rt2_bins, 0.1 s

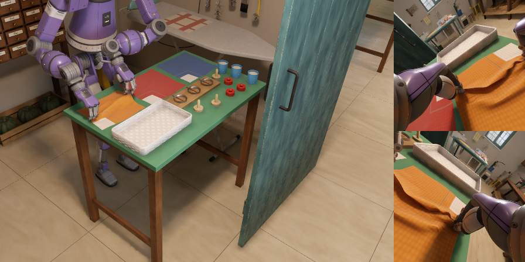R 325 -349 818, 0 0 -100, 100 2 0, 0, tips 16 39 125, 22 50 126, 3 45 125, -13 47 122. L 320 -146 855, 0 0 -100, -100 -2 0, 0, tips 12 -59 117, 21 -48 122, 4 -66 125, -12 -57 122. Base. Camera 1549 -1184 1853, -47 63 -61, 77 63 5

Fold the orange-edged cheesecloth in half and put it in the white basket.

0 128 128 130 128 128 128 255 128 128 128 128 128 128 128 128 128 128 128 128 128 128 129 128 128 128 255 128 128 128 128 128 128 128 128 128 128 128 128 128 128 128
